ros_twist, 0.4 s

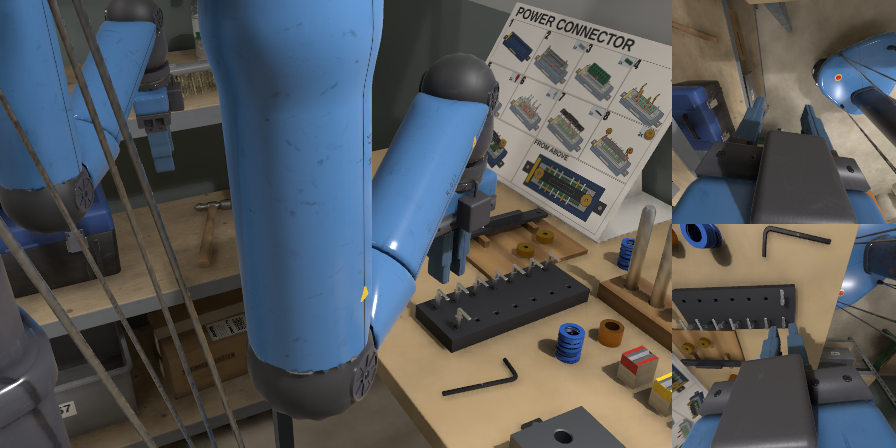R 371 -137 96, 6 4 -100, -98 20 -6, 14. L 323 383 106, 9 6 -99, -56 -82 -10, 54. Base. Camera -201 -511 545, 62 60 -50, 69 -72 -2

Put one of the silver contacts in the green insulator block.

right_twist: {linear: {x: 0.002, y: -0.011, z: -0.042}, angular: {x: 0.04, y: 0.10, z: -0.29}}
right_gripper: {position: 0.014}
left_twist: {linear: {x: 0.000, y: 0.000, z: 0.000}, angular: {x: 0.00, y: 0.00, z: 0.00}}
left_gripper: {position: 0.054}
cmd_vel: {linear: {x: 0.000, y: 0.000}, angular: {z: 0.000}}
